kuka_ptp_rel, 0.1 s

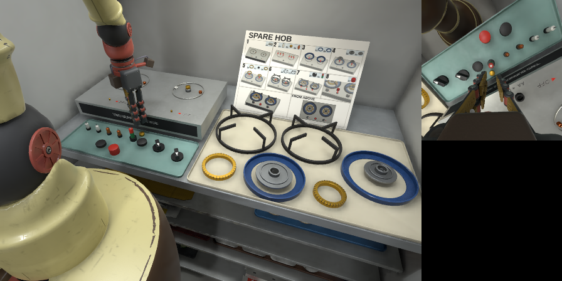R joints -12 10 39 103 0 28 -133, 489 101 896, 0 0 -100, 57 82 0, 24. Torso joints 250. Base. Camera -120 -295 1381, 73 17 -66, 22 -98 -1

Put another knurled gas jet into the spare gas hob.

PTP_REL {A1 -0.02, A2 0.53, A3 0.38, A4 -0.19, A5 -0.11, A6 -0.76, A7 -0.34}
